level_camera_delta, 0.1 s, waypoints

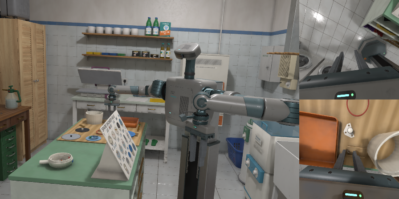R -305 590 2193, 0 100 0, -100 0 6, 30. L 222 439 1010, 0 100 0, -52 0 85, 44. Base. Camera 640, 1 18 98, 100 -5 0

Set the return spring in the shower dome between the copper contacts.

R503520497500500500495 L500500500500499500500 B500500500
